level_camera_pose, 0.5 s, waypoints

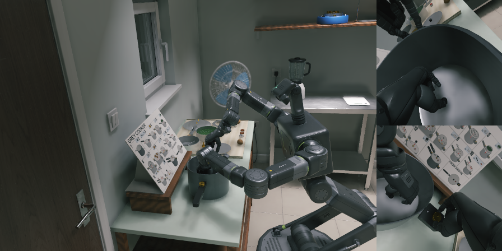R 80 779 1485, 0 100 0, -99 0 10, 8, tips 13 30 124, 15 63 125, 7 43 68, -10 40 61, -21 40 55. L 41 889 1356, 0 99 -15, 8 -15 -98, 19, tips 15 -23 125, 15 -70 125, 6 -43 75, -10 -40 66, -22 -39 60. Base. Camera 911, -3 38 92, 100 7 0
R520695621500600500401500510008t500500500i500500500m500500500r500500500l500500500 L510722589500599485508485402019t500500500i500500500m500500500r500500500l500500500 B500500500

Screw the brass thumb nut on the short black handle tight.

R519695621501600500470500595000t505509498i501493498m500500495r500501496l500500497 L511727587501598481508481402025i499489502r500500501l500499500
